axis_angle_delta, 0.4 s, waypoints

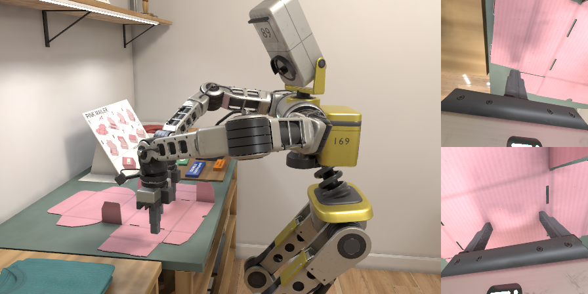R 463 58 15, 1 0 -100, -18 -98 0, 100. L 441 309 50, 1 0 -100, -19 -98 0, 0. Base. Camera 220 1199 499, 6 -97 -25, -100 -6 1

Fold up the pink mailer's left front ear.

right position: -0.1 -0.1 -0.8; rotation: 0.16 0.84 0.51 0.2; gripper: 10.0
left position: -3.3 1.0 -2.6; rotation: 0.07 1.00 0.05 0.5
base: 0.0 0.0 0.0
